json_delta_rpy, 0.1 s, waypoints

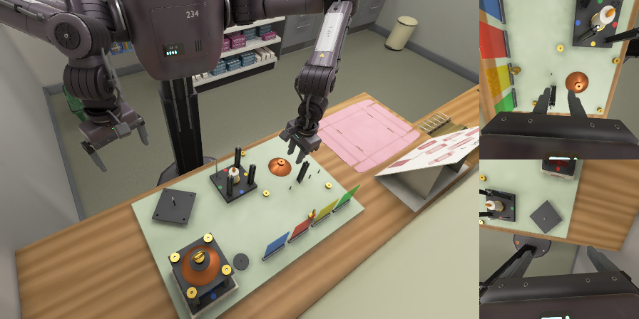R 403 -248 322, 0 0 -100, 41 -91 0, 110. L 490 248 186, 0 0 -100, -99 -11 0, 34. Base. Camera 880 -174 818, -55 30 -78, 41 91 6

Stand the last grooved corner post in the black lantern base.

{"right": {"position": {"x": 0.3, "y": -0.4, "z": 0.3}, "rotation": {"roll": -0.1, "pitch": 0.4, "yaw": -0.1}}, "left": {"position": {"x": 7.0, "y": 50.3, "z": -15.9}, "rotation": {"roll": 1.3, "pitch": 0.8, "yaw": 2.3}}, "base": {"forward": 0.0, "left": -0.1, "turn_left": 0.0}}
